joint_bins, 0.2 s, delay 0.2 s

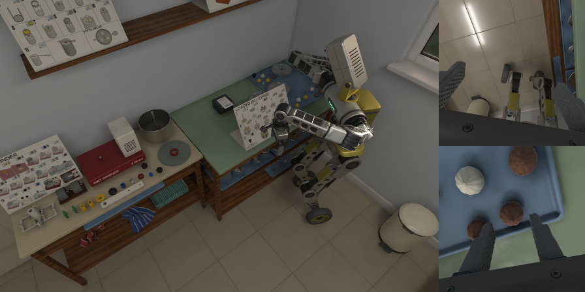R joints 91 65 106 113 -83 -74 71, -115 -526 863, 0 0 -100, -94 -35 0, 43. L joints 132 35 -117 75 -57 98 -146, 490 231 1166, 0 0 -100, 0 -100 0, 110. Torso joints 404. Base. Camera 839 1038 2154, -6 -64 -76, -99 12 -3

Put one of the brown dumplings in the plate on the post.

130 132 137 125 131 139 126 101 128 128 128 128 128 128 128 255 128 128 128 128
